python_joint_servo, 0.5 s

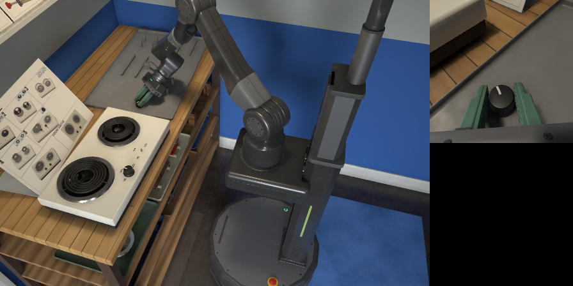R joints 29 56 76 67 58 58, 635 -145 28, 52 60 -61, 75 -66 0, 30. Torso joints 487. Base. Camera 3 861 1016, 19 -65 -74, -96 -28 0
arm.servo_j([0.511, 0.973, 1.327, 1.168, 1.020, 1.016])
arm.gripper.move(0.030)
torso.move(0.487)
base.move(0.000, 0.000, 0.000)

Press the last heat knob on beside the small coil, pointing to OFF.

arm.servo_j([0.483, 0.792, 1.394, 1.119, 1.046, 1.146])
arm.gripper.move(0.000)
